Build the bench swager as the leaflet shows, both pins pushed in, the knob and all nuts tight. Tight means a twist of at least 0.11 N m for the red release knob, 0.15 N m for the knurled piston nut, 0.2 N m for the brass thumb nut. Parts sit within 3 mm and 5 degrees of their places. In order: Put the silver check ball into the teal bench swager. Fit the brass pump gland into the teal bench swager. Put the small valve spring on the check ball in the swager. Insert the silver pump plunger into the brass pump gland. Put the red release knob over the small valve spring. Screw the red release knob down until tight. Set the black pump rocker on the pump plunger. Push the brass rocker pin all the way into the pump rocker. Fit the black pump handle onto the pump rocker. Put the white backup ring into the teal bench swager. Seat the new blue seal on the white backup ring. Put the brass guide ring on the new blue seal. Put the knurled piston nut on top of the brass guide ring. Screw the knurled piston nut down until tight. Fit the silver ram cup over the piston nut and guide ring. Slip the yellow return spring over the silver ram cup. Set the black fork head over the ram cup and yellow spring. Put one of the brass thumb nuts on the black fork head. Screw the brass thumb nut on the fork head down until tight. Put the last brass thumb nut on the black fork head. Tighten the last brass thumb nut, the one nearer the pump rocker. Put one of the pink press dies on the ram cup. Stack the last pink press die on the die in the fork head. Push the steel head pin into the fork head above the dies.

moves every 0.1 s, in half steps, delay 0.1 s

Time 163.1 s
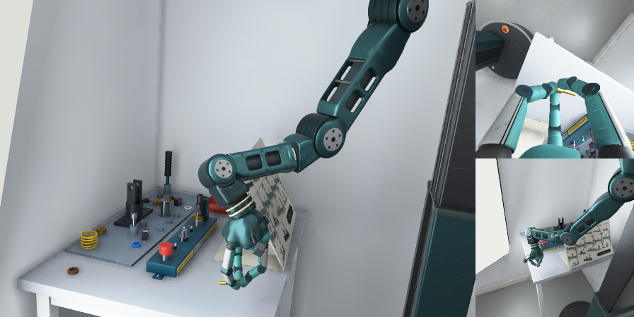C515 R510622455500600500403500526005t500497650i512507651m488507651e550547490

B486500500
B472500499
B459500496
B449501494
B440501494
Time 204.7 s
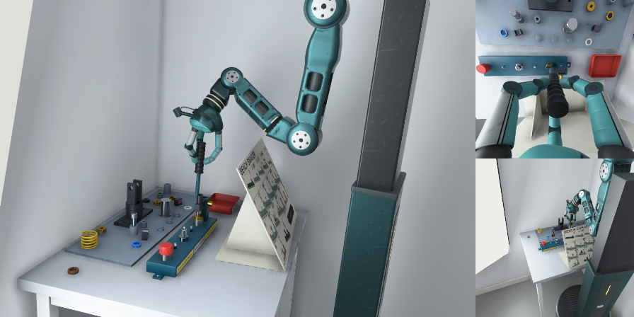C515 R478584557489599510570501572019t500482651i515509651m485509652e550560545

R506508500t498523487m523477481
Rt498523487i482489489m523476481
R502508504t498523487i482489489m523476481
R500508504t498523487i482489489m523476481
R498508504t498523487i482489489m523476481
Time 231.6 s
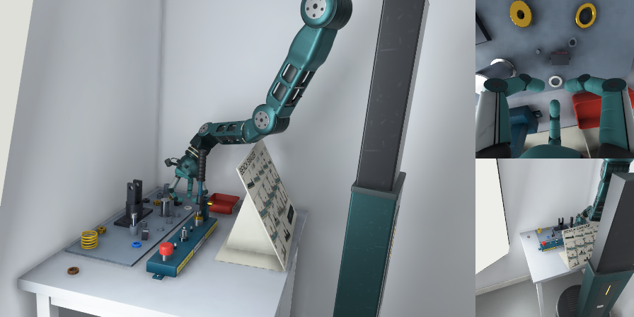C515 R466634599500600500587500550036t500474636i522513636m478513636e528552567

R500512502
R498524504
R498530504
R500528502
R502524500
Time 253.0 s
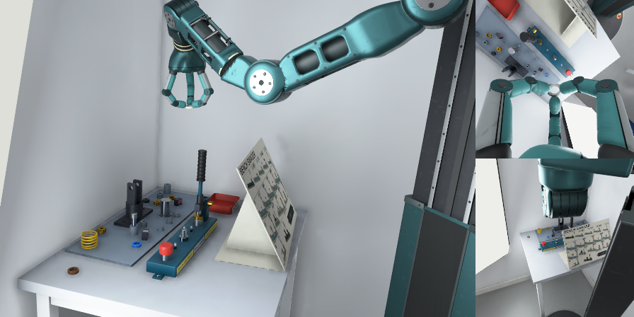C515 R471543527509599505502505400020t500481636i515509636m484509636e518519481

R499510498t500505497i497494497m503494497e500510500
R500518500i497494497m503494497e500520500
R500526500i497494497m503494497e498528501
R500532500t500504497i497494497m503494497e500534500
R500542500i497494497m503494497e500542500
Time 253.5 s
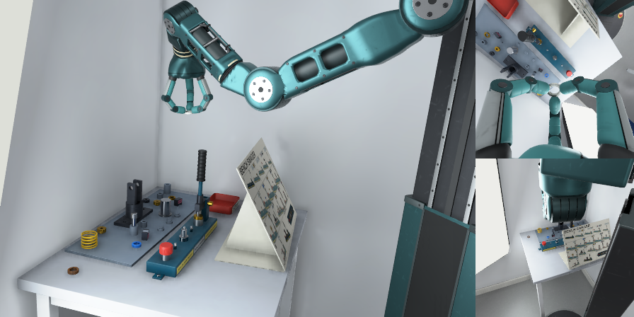C515 R471547527509599505502505400020t500481636i515509636m484509636e518523481

R500548500t500505497i497494497m503494497e503546500
R500556500i497494497m503494497e504550499
R500552500i497494497m503494497e503548500
R502546499i497494497m503494497e500546500
R500544500i497494497m503494497e500544500
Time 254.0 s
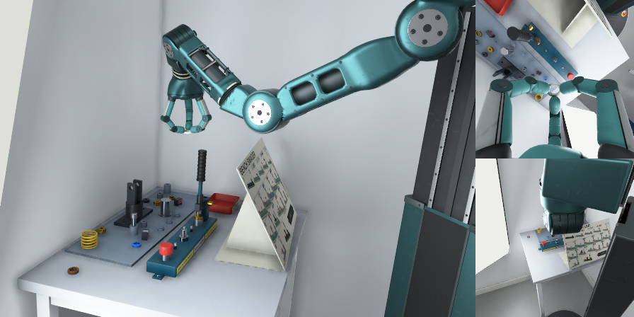C515 R471560527509599505502505400020t500481636i515509636m484509636e518534481

R500542500i497494497m503494497e500542500
R500542500i497494497m503494497e500542500
R500538500i497494497m503494497e500542500
R500542500i497494497m503494497e500544500
R500546500i497494497m503494497e500546500
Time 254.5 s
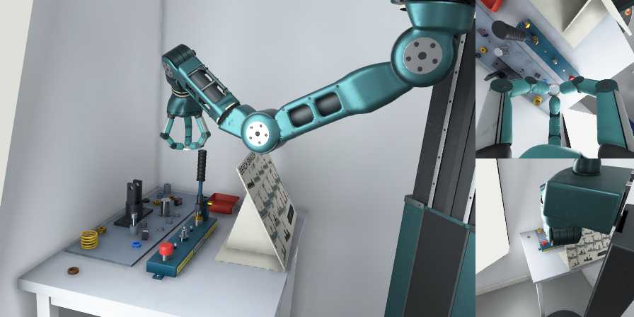C515 R471571527509599505502505400020t500481636i515509636m484509636e518546481

R502548499i497494497m503494497e502548499
R502544499i497494497m503494497e500544500
R500540500i497494497m503494497e500542500
R500540500i497494497m503494497e498542501
R500544500i497494497m503494497e500544500
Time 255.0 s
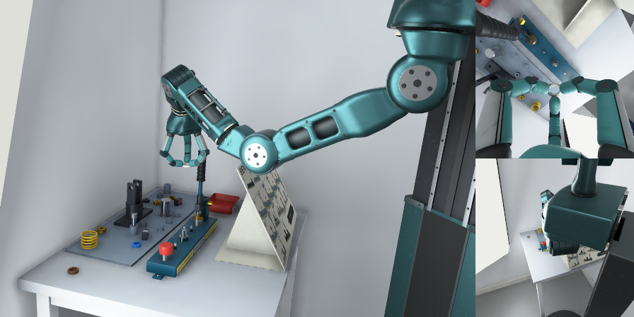C515 R471583527509599505502505400020t500481636i515509636m484509636e518557481

R500544500i497494497m503494497e500544500
R500544500i497494497m503494497e500544500
R500546500i497494497m503494497e500546500
R500546500i497494497m503494497e500546500
R500546500i497494497m503494497e500546500
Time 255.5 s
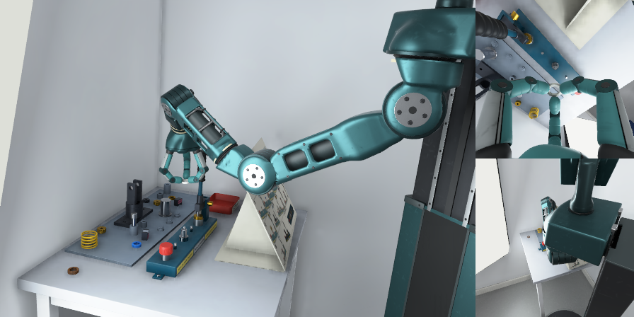C515 R471594527509599505502505400020t500481636i515509636m484509636e518569481

R500544500i497494497m503494497e500544500
R502542499i497494497m503494497e500544500
R502542499i497494497m503494497e500544500
R500542500i497494497m503494497e500544500
R500544500i497494497m503494497e500544500
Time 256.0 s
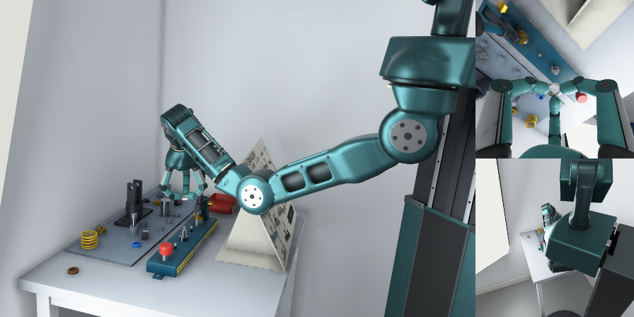C515 R471606527509599505502505400020t500481636i515509636m484509636e518580481

R500544500i497494497m503494497e500544500
R500544500i497494497m503494497e500544500
R500544500i497494497m503494497e500544500
R500540500i497494497m503494497e500542500
R500536500i497494497m503494497e498540501
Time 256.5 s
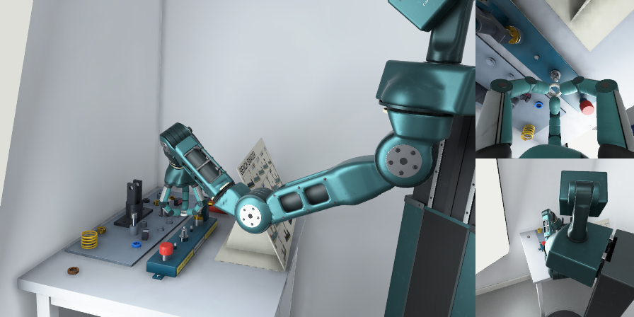C515 R471617527509599505502505400020t500481636i515509636m484509636e518592481

R500528500i497494497m503494498e497534503
R500520500i497494497m503494498e498524501
R500510500i497494497m503494497e500512500
Rt500504497i497494497m504494497
Ri497494497m504494496
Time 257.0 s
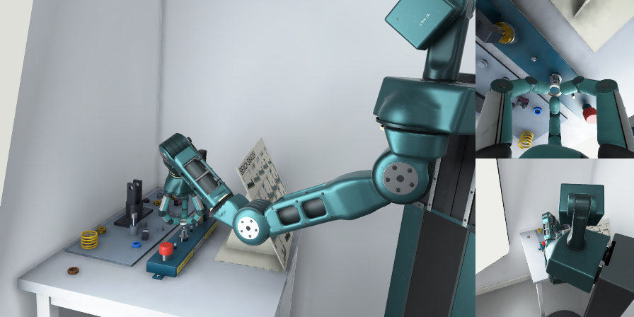C515 R471623527509599505502505400020t500482636i515509636m484509636e518599481

Ri497494497m504494496
Ri497494497m504494496
Ri497494497m504494496
R500502497i497494497m504494496
R500508497i497495497m504494496
R500518497498500501500i497495497m504494496
R502526499i497495497m504494496
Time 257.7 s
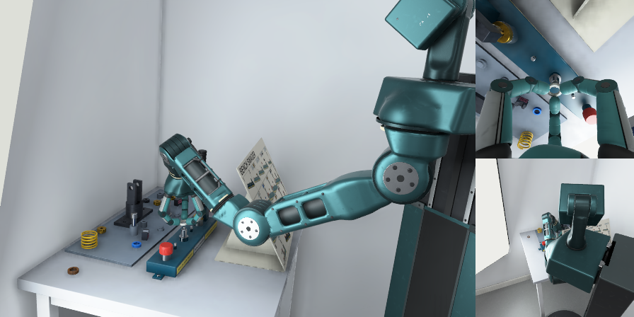C515 R471623527509599505502505400020t500482635i515509636m484509636e518599481

R502524499i497495497m504494496
R500514500i497495497m504494496
R501506502i497495497m504494496
R504504502i497494497m504494496
R504504502i497494497m504494496
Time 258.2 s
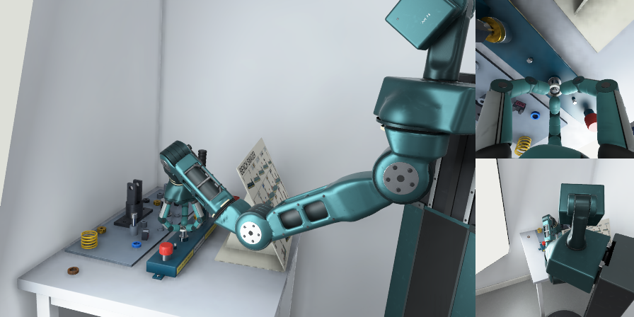C515 R471628526508600504502504400020t500482635i516509636m484509636e519602480

R501502502498500504500i497494497m504494496
R501504502495500510500i497494497m504494496
R501504502494500511500i497494497m504494496
R503502500495500510500i496494497m504494496
R500502500497500505500i496494497m504494496
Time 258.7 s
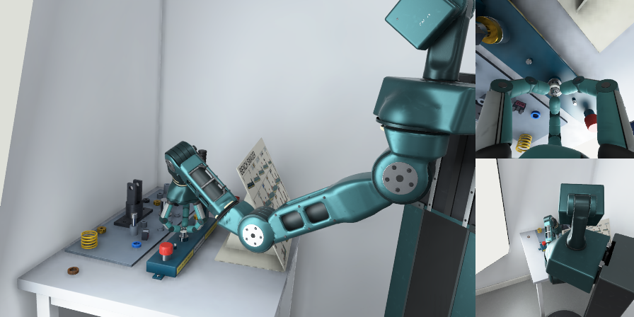C515 R472628527503600502502502400020t500482635i516509636m484509636e521603481

Ri496494497m504494496
R500500500i496494497m504494496
Rt500503498i496494497m504494496
R500502500i496494496m504494496
R500510500498500501500i496494496m504494496
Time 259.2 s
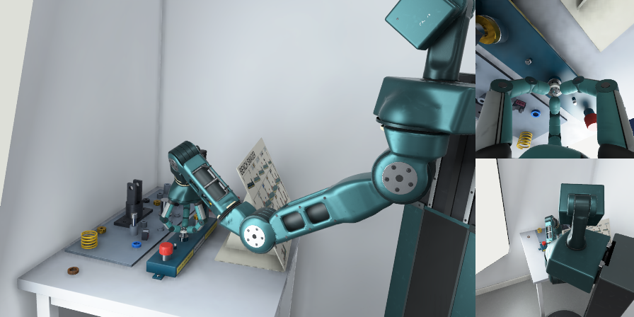C515 R472629527501600500502500400020t500482635i516509636m484509636e522604482

R500518500i496494496m504494496
R500520500498500501500i496494496m504494496
R500516500i496494496m505494496
Ri496494496m505494495
Ri496494496m504494496
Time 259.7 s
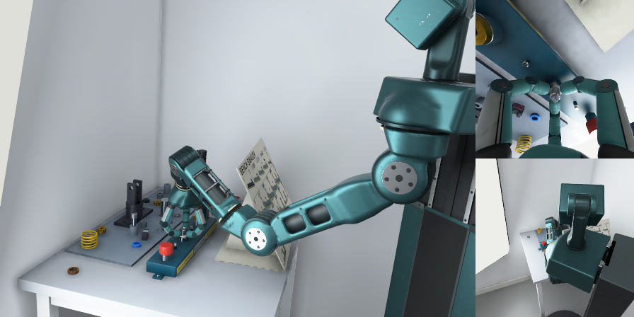C515 R472632527500600499502499400020t500482635i516509636m484509636e523606481

Ri496494496m504494496
Ri496494496m504494496
Rt500502499i498497498m502497498
Rt500501500i500499500m500499500
Rt500499500i501500500m499500500
Rt500498500i502501500m498501500
Rt500497500i503501500m498501500
Rt500496500i503502500m497502500
Rt500495500i505503500m495503500
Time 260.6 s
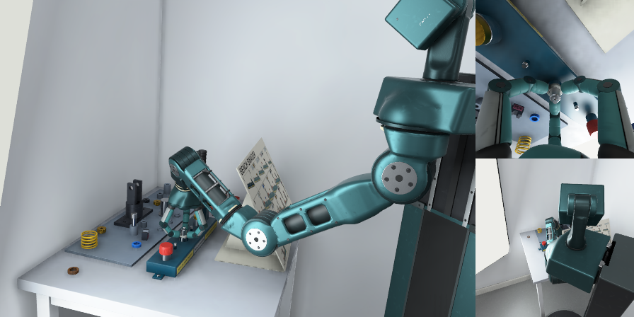C515 R472633527500600499502499400024t500479635i518510636m483510636e523606481

Rt500496501i504502501
Rm497502501
hold
R500492500
R502474499
R500458500
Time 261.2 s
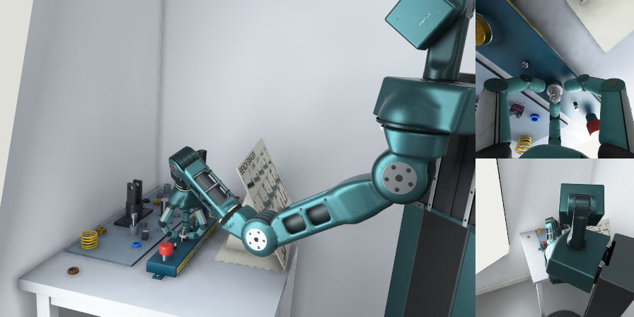C515 R472632527500600499502499400034t500475636i522512637m478513636e523606481

R500448500
R500454500
R502474499
hold
R500500500
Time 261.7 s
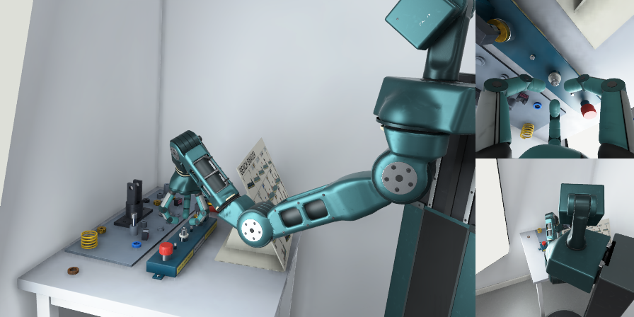C515 R472622527500600499502499400034t500475636i522512637m478513636e520601483

hold
R492502499500496500500t500499500i501501500m499500500
R476504497500484500500
R456508496500470500500
R438512493500458500500
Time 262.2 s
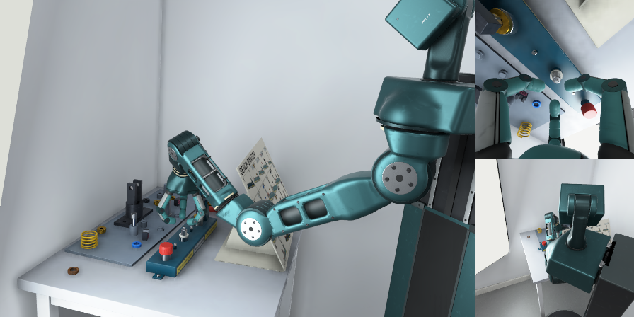C515 R468622526500600499509499400036t500474636i523513637m477513637e520600483

R424516492498448501500
R410516491498438501500
R409520490501434502500
R416522489503440503500
R434528491501454504500
